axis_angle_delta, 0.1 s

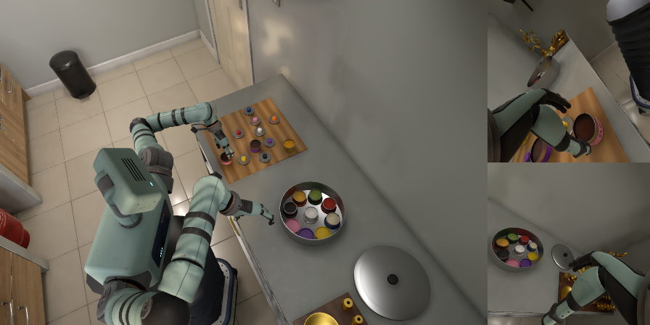R 404 21 368, 0 0 -100, 100 0 0, 81, tips 13 -10 103, 18 89 104, 3 90 105. L 226 464 81, 0 0 -100, -73 68 0, 64, tips 12 -1 105, 18 -78 105, 3 -78 105. Base. Camera 489 -365 1232, -12 55 -82, 99 8 -9

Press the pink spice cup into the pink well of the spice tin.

right position: 0.0 0.0 0.0
left position: 0.2 0.0 -0.1; gripper: 6.4; thumb: 0.0 0.0 0.0; index: 0.0 0.0 0.0; middle: 0.1 0.1 0.0
base: 0.0 0.0 0.0
